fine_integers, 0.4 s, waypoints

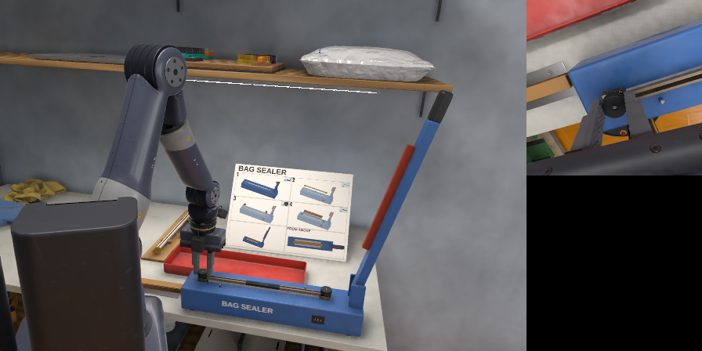R 272 -223 99, -1 0 -100, -50 -87 0, 27. Base. Camera -655 -75 685, 90 -30 -32, -30 -95 5
27205,-22292,9940,-30334,8061,99,2672,0,0,0

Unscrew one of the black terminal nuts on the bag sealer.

27155,-22270,9918,-30918,-5567,116,0,13,6,0
